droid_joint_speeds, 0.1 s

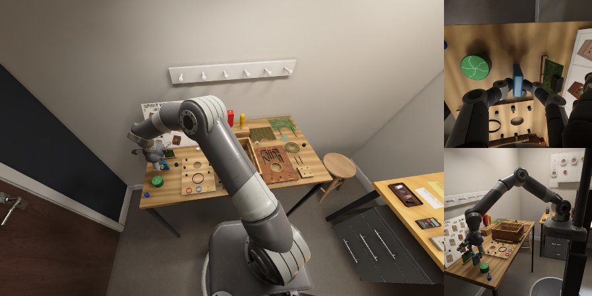R joints -29 51 25 83 -49 57 54, 552 448 75, 14 -1 -99, 99 -5 14, 11, tips 0 -19 174, 30 126 156, 0 16 176, -30 126 156. Torso joints 859. Base. Head -5 50. Camera 16 150 823, 63 -6 -77, -9 -100 0

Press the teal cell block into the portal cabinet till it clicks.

[0.04, -0.17, 0.03, 0.05, 0.05, 0.13, -0.11, 1.00, 0.000, 0.000, 0.000, 0.000, 0.000, 0.000, 0.000, 0.000, 0.000, 0.000, 0.000, 0.000, 0.001, 0.000, 0.000, 0.00, 0.00, 0.00]
